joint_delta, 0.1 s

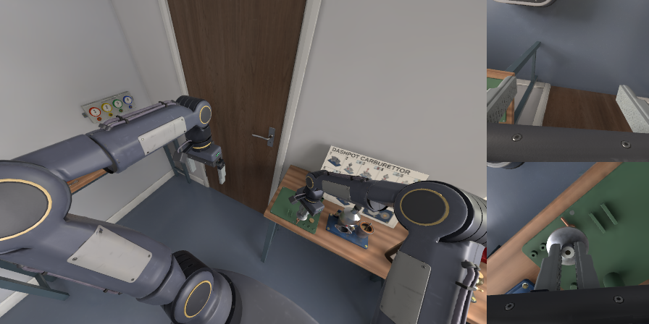R joints -18 52 4 87 -28 52 80, 503 -35 81, 0 0 -100, 63 78 0, 14. L joints -7 -7 -8 102 -21 85 1, 331 315 338, 0 0 -100, 0 100 0, 110. Torso joints 526. Base. Camera 47 38 742, 66 32 -68, 44 -90 0

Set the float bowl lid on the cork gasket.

R547441500546496501456497 L500500501499500501500500 B500500500
